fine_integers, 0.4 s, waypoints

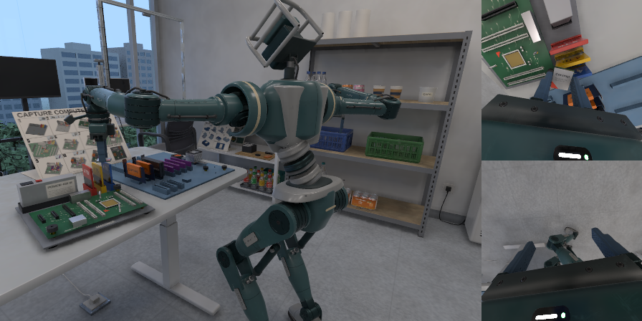R 140 -498 167, 1 1 -100, -91 -42 -1, 110. L 357 568 144, 1 0 -100, 92 -39 1, 36. Base. Camera -646 826 413, 72 -64 -28, -66 -75 3
14032,-49811,16723,-26364,16847,-96,11000,35732,56848,14366,26183,17279,57,3631,0,0,0

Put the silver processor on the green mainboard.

14044,-49799,16733,-26360,16846,-103,11000,30101,58073,14148,29388,10984,96,71,-1,24,4
